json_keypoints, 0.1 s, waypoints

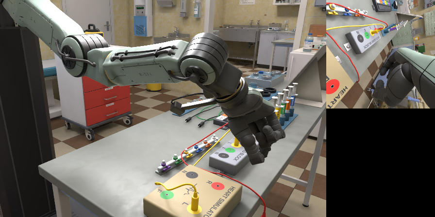R 867 184 89, 54 3 -84, -19 98 -9, 6, tips 22 39 129, 24 74 130, 8 52 89, -13 48 80. Base. Camera 1053 -318 375, -66 68 -33, 72 70 1
{"arm": {"points": [802.4, 180.5, 190.4, 869.1, 171.7, 90.2, 864.2, 196.7, 88.0], "thumb": [22.3, 38.6, 128.6], "index": [23.8, 74.1, 130.2], "middle": [8.1, 52.3, 89.4], "ring": [-13.4, 48.4, 79.5]}, "base": [0.0, 0.0, 0.000]}

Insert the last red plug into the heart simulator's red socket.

{"arm": {"points": [802.3, 180.0, 190.3, 868.6, 171.5, 89.8, 863.7, 196.5, 87.8], "thumb": [22.1, 38.4, 128.8], "index": [23.3, 74.5, 130.3], "middle": [7.3, 52.3, 89.5]}, "base": [-0.1, 0.0, 0.000]}
